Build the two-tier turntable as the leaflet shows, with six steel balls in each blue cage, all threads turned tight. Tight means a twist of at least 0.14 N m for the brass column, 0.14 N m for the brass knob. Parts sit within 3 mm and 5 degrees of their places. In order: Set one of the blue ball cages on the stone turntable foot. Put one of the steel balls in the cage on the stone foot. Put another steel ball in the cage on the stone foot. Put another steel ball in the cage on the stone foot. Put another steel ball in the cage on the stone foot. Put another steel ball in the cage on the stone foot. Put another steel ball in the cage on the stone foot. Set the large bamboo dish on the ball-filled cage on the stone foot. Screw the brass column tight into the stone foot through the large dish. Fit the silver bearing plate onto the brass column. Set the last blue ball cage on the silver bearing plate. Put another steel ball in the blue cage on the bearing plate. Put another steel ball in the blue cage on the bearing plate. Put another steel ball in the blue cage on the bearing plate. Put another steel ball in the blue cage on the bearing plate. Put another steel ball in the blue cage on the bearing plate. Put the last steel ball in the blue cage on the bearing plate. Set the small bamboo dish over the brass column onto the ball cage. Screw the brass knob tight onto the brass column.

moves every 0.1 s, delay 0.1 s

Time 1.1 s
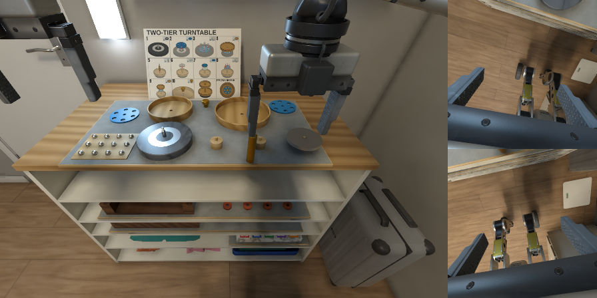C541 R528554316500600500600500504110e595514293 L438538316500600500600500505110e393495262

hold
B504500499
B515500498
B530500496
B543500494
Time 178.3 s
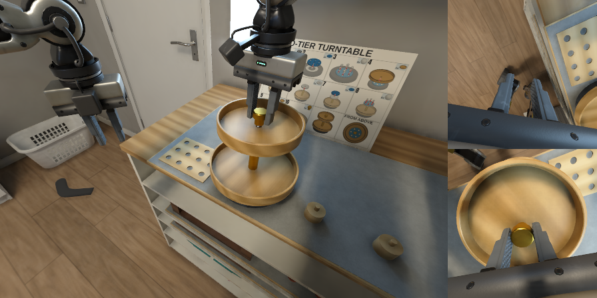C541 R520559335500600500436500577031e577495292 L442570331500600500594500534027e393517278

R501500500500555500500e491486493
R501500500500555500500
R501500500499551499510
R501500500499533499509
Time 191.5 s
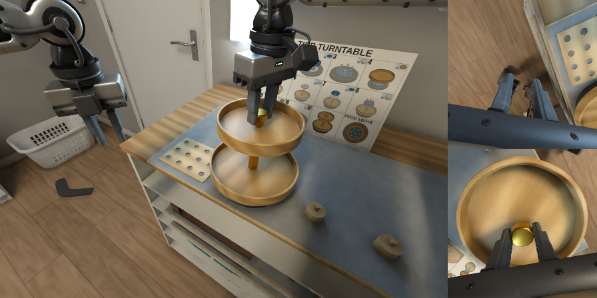C541 R520559335500600500408500461031e580502296 L442570331500600500594500534027e393517278

R501499500500557500500
R501499500500556500500
R501499500500556499500
R501499500500556499500e494487493
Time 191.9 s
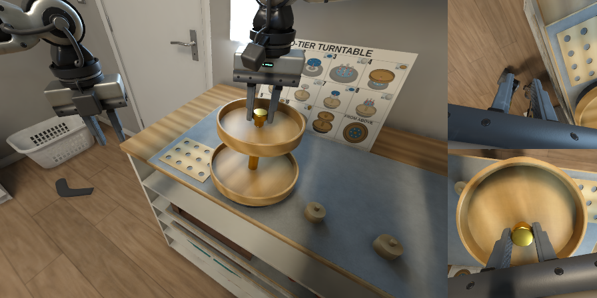C541 R520559335500600500414500551031e579498294 L442570331500600500594500534027e393517278

R501499500500556500500
R500499500500556499500
R500499500500556499500
R500499500500557500500
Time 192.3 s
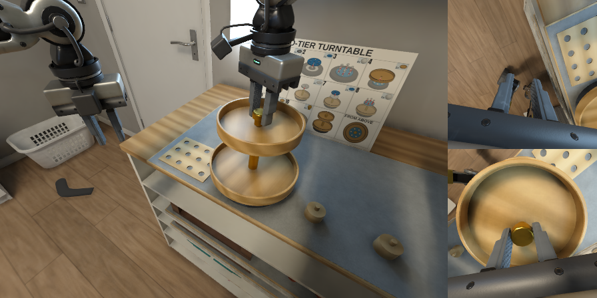C541 R520559335500600500469500595031e576493291 L441570331500600500594500534027e393517278

R500499500500553500510e491486492
R500499500500533500509
R500499500500512500500
hold
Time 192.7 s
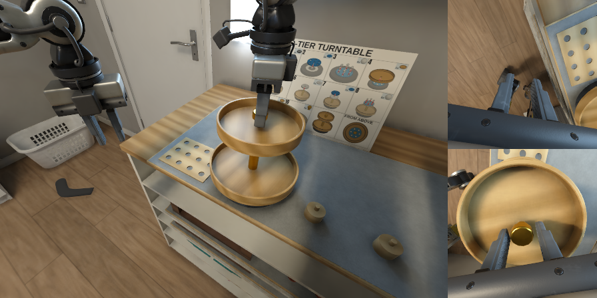C541 R520559335500600500520500598040e574489289 L442570331500600500594500534027e393517278

R500501500499496500500
R500500500499477500500
R500500500500456500500
R500500500501446500500
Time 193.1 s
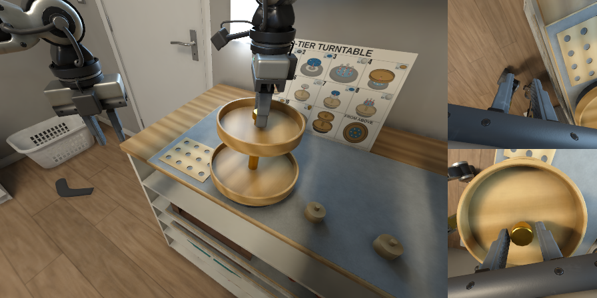C541 R520559335500600500487500599040e575492290 L442570331500600500594500534027e393517278

R500501500500444500500
R500500500500444500500
R500500500500444500500
R500500500500444500500e505509504
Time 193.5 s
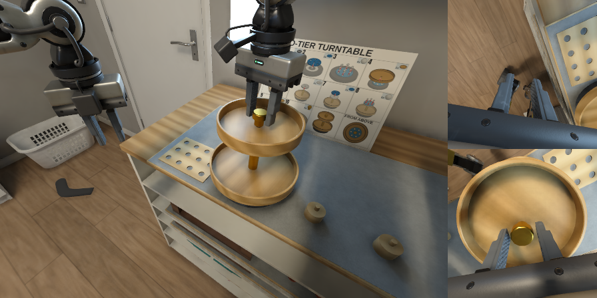C541 R520559335500600500418500558040e578497293 L442570331500600500594500534027e393517278

R501500500500444500500
R500500500500444500500
R500501500500443500500
R500500500500443501500
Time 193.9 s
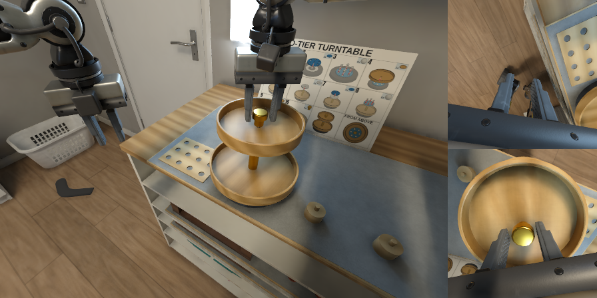C541 R520559335500600500405500469040e580502295 L442570331500600500594500534027e393517278

R500500500500444500500e503508503
R500500500500444500500
R500500500500444500500
R500500500500444500500
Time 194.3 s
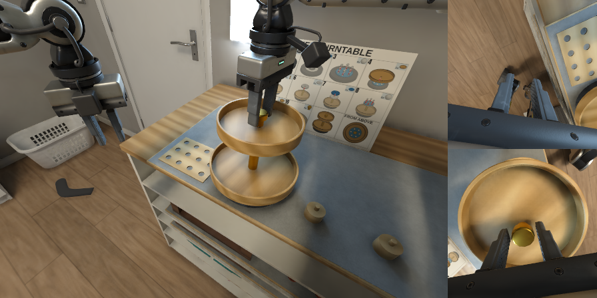C541 R520559335500600500459500409040e581506297 L442570331500600500594500534027e393517278

R500500500500444500500e501507503
R500500500500444500500
R500500500500444500500
R500500500499444500500
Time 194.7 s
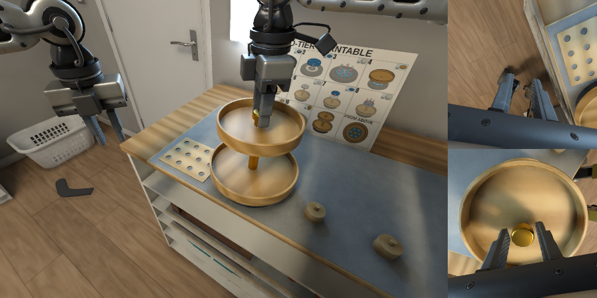C541 R520559335500600500529500404040e582510298 L442570331500600500594500534027e393517278

R500500500499444500500
R500500500500444500500e500505502
R500501500500444500500
R500500500500443501500
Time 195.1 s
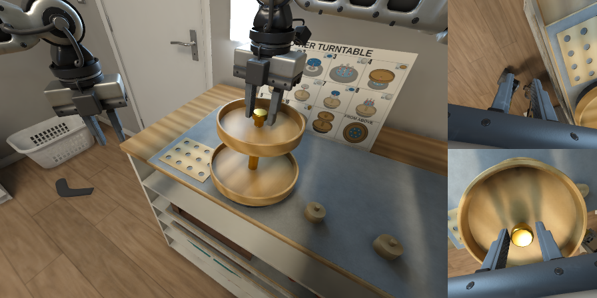C541 R520559335500600500590499456040e582513300 L442570331500600500594500534027e393517278

R500500500500443501500
R500500500500444500500e501505501
R500500500500444500500
R499500500500444500500
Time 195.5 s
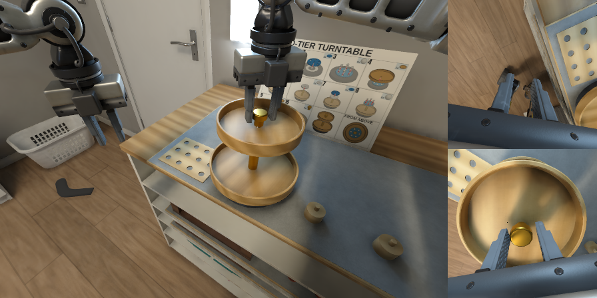C541 R520559335500600500593500537040e582516300 L442570331500600500594500534027e393517278

R500500500500448500500
R500500500500467500500
R500500500500487500500
R500500500
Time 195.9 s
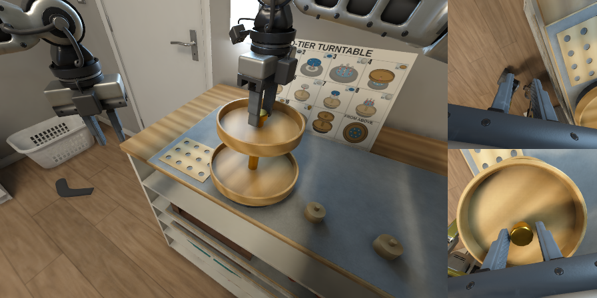C541 R520559335500600499563501578040e582518301 L442570331500600500594500534027e393517278

R500500500500500500483
hold
hold
hold
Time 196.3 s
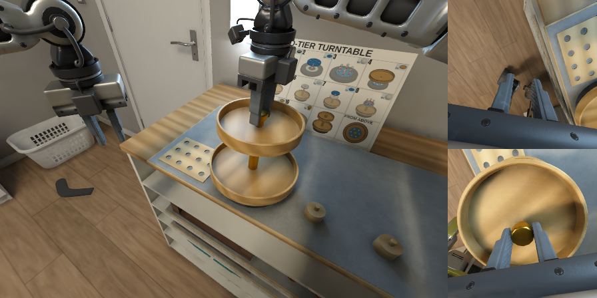C541 R520559335500600499563501578031e582518301 L442570331500600500594500534027e393517278

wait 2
R500500501500523500500
R500500501500546500500e500493498
R500500501500556499500
R501500501500557499500
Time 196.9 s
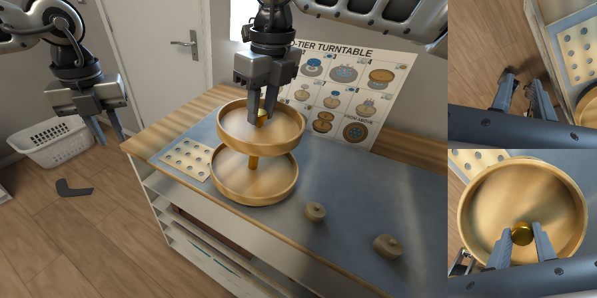C541 R520559335500600499597500526031e582516301 L442570331500600500594500534027e393517278

R501500501500557500500
R501500501501557499500e500491497
R501500501500557499500
R501500501500557499500
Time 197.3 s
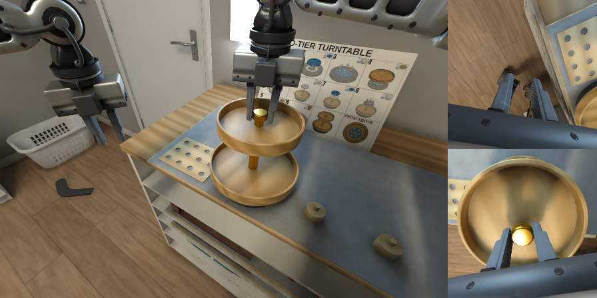C541 R520559335500600500589500455031e582513300 L442570331500600500594500534027e393517278

R501500501500557499500e499491497
R501500501500557499500
R501500501500557499500
R502500500500557499500
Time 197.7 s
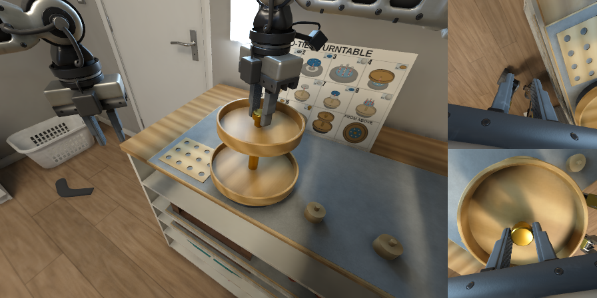C541 R520559335500600500517500402031e582510299 L442570331500600500594500534027e393517278

R502500500500557499500e498489496
R501500500499557499500
R501500500499557500500
R501500500500557500500
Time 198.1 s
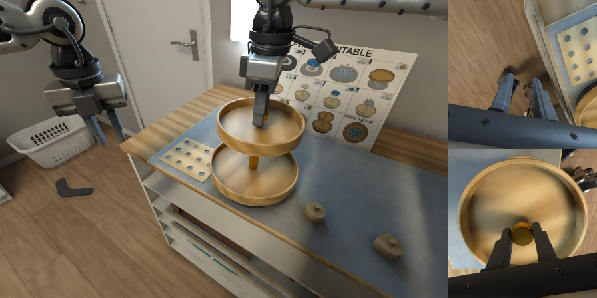C541 R520559335500600500447500415031e581506297 L442570331500600500594500534027e393517278

R501499500500556500500e497488495
R501499500499556500500
R501499500500556500500
R501499500500557499500
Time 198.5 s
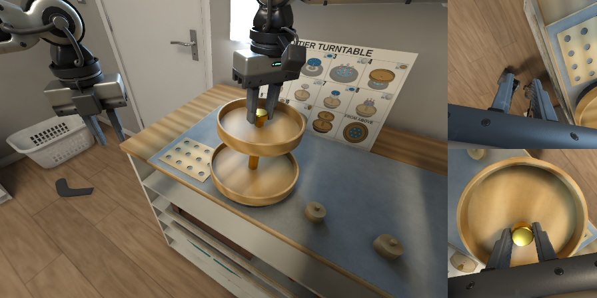C541 R520559335500600500400500491031e580502295 L442570331500600500594500534027e393517278

R501499500500557500500
R501499500500556500500e495487494
R501499500500556499500
R501499500500556499500
